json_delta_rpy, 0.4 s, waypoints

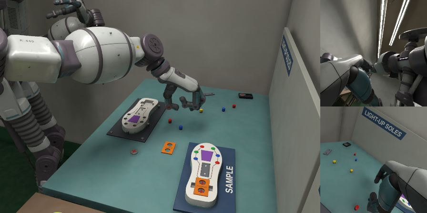R 621 -401 68, 6 2 -100, 95 -31 5, 19, tips 24 31 134, 25 86 135, 9 55 93. L 163 39 346, -87 -49 0, -40 72 -57, 119, tips 21 13 152, 30 -130 154, 6 -130 154. Base. Camera 395 -1182 525, 16 86 -48, 99 -17 1

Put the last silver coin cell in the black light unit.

{"right": {"position": {"x": -142.3, "y": -87.5, "z": -7.8}, "rotation": {"roll": 1.8, "pitch": -0.1, "yaw": -16.9}, "grip": 0.17, "thumb": {"thumb_x": 0.0, "thumb_y": -0.1, "thumb_z": 0.0}, "index": {"index_x": 0.0, "index_y": 0.2, "index_z": 0.1}, "middle": {"middle_x": 0.0, "middle_y": 0.0, "middle_z": 0.1}}, "left": {"position": {"x": -0.1, "y": 0.1, "z": -0.4}, "rotation": {"roll": 0.0, "pitch": 0.0, "yaw": -0.1}}, "base": {"forward": -0.1, "left": 0.0, "turn_left": 0.0}}
